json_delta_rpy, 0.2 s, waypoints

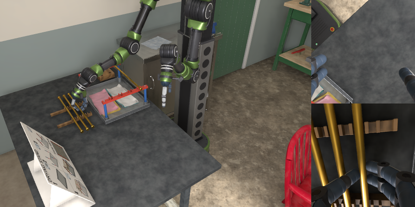R 720 -107 829, 12 0 -99, -99 0 -12, 6, tips 0 -12 144, 12 11 147, -12 11 147. L 404 374 1077, 0 0 -100, 71 71 0, 113, tips 0 66 146, 12 -64 146, -12 -64 147. Base. Camera 1105 1302 1918, -45 -66 -61, -82 57 0

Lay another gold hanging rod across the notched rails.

{"right": {"position": {"x": -0.3, "y": 0.6, "z": 12.0}, "rotation": {"roll": 0.0, "pitch": -0.1, "yaw": 0.0}, "grip": 0.00, "thumb": {"thumb_x": 0.0, "thumb_y": 13.6, "thumb_z": -6.6}, "index": {"index_x": 0.0, "index_y": -12.7, "index_z": -5.1}, "middle": {"middle_x": 0.0, "middle_y": -13.7, "middle_z": -5.8}}, "left": {"position": {"x": -0.4, "y": 0.0, "z": 0.2}, "rotation": {"roll": 0.1, "pitch": 0.0, "yaw": 0.0}, "thumb": {"thumb_x": 0.0, "thumb_y": -1.0, "thumb_z": 0.0}, "index": {"index_x": 0.0, "index_y": -0.1, "index_z": -0.1}, "middle": {"middle_x": 0.0, "middle_y": -0.5, "middle_z": -0.1}}}
